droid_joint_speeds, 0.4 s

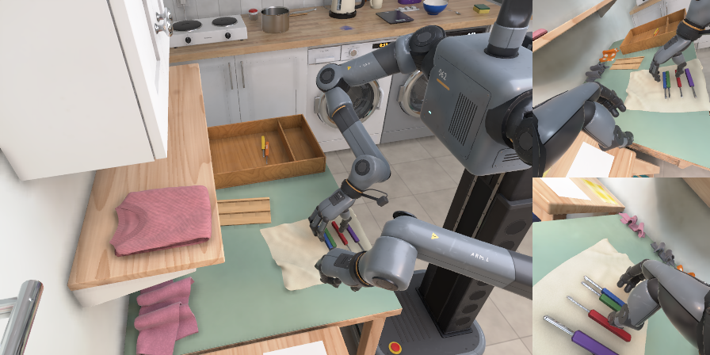R joints 55 41 -101 120 7 -75 105, 410 15 863, 1 0 -100, 98 18 1, 51, tips 17 13 123, 27 80 125, 6 80 125, -16 81 121. L joints 1 70 -10 124 87 -60 -14, 464 255 980, -14 -11 -98, -67 75 1, 40, tips 17 -19 123, 26 -75 125, 6 -75 125, -13 -40 67. Torso joints 736. Base. Camera 681 720 1699, -9 -76 -64, -99 16 -5

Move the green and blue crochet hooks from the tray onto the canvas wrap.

[-0.03, 0.00, -0.01, 0.04, -0.04, -0.05, 0.03, 0.35, 0.000, -0.010, 0.000, 0.001, 0.016, 0.000, 0.000, 0.016, 0.000, -0.002, 0.016, 0.000, 0.00, 0.00, 0.00, 0.00, 0.00, 0.00, 0.00, 0.58, 0.000, 0.000, 0.000, 0.000, 0.000, 0.000, 0.000, 0.000, 0.000, 0.000, 0.000, 0.000, 0.000, 0.000, 0.000, 0.000]
